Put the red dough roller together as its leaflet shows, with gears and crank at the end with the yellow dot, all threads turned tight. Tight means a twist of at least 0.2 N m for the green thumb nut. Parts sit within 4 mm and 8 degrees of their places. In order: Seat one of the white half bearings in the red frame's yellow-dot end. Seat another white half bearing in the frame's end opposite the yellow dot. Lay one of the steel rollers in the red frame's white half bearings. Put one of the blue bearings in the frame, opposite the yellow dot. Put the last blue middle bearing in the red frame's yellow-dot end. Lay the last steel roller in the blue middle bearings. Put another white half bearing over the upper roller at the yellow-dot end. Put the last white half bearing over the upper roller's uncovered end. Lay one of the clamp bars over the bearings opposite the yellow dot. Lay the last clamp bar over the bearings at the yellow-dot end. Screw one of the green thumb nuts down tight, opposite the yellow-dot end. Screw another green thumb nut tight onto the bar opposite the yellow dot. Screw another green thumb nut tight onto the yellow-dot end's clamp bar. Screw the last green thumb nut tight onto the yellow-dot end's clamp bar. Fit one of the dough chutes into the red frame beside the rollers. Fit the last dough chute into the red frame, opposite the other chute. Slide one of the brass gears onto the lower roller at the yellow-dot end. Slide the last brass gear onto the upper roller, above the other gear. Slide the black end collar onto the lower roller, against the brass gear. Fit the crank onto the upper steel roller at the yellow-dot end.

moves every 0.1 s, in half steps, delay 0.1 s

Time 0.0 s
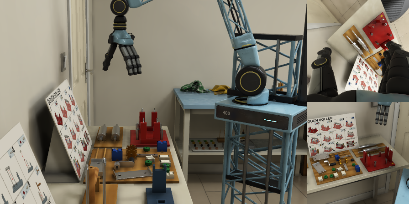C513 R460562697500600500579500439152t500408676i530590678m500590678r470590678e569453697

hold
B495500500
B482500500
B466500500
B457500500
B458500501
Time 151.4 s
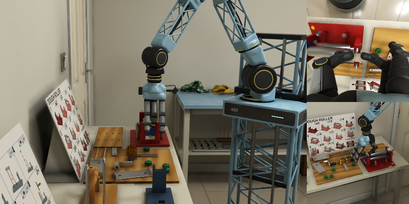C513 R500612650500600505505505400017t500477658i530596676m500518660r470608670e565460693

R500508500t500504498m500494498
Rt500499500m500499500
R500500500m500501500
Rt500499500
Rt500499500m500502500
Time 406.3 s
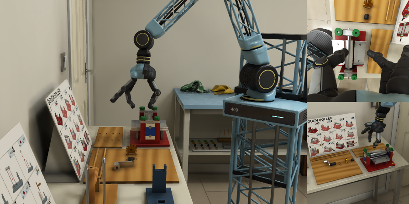C513 R486596662498598479400497494054t500460675i530625657m500538678r470624657e576455687

R482498390500500497500
R481498391
R479506393
R482512397498498499500
R484528411
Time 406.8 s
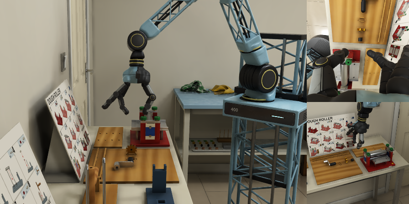C513 R481596636500598480400499494054t500460675i530625657m500538678r470624657e570460675

R488548430
R492564455500500500500
R497574476
R497568491e470528477
R498554499
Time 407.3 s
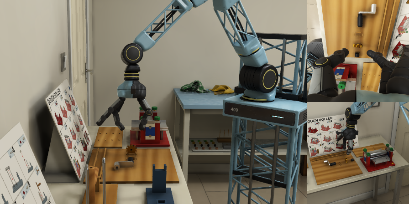C513 R478610617502598480400500493054t500460675i530625657m500538678r470624657e561469665

R502536501
R500520503
R500508503
hold
hold
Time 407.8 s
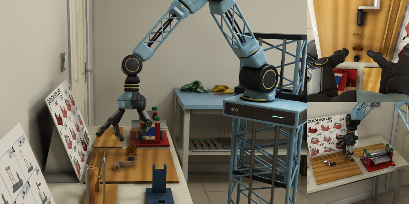C513 R478618617501598480400500493054t500460675i530625657m500538678r470624657e557472662

R500500500
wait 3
R500510500
R501520498500502500500
R501532498
R501534498500504500500
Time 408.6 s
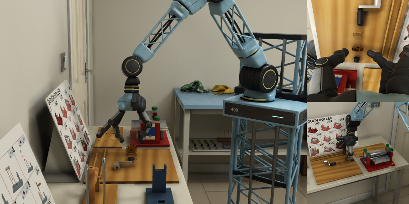C513 R478620617501598480400500493054t500460675i530625657m500538678r470624657e556473662

R500534500
R500532500
R499522502
R499514502
hold
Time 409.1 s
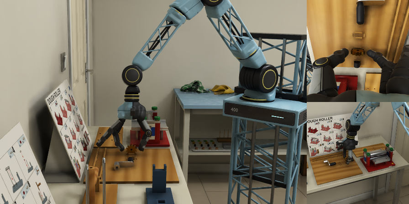C513 R478629617501598480400500496054t500460675i530625657m500538678r470624657e552477660

hold
R500500500
Rt500503500m500497500
Rt500504500m500496500
Rm500495500
Rt500504500m500496500
Rt500504500m500496500
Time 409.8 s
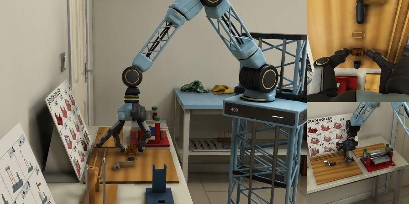C513 R478630617501598480400500496049t500463675i530625657m500535678r470624657e551477660

Rt500504500m500496500
Rt500504500m500496500
Rt500504500m500496500
Rt500502500
Rt500508498i500495504m500486496r500495504
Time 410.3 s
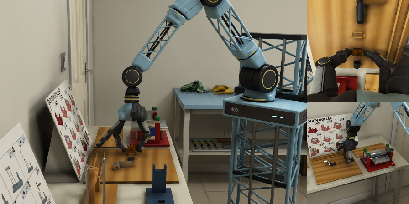C513 R478630617501598480400500496039t500468676i530625657m500530678r470624657e551477660

Rt500514496i500493506m500477492r500493506
Rt500516495i500493506m500474491r500492506
Rt500518495i500492506m500474491r500492506
Ri500492506r500492506
Ri500492506m500475491r500492505
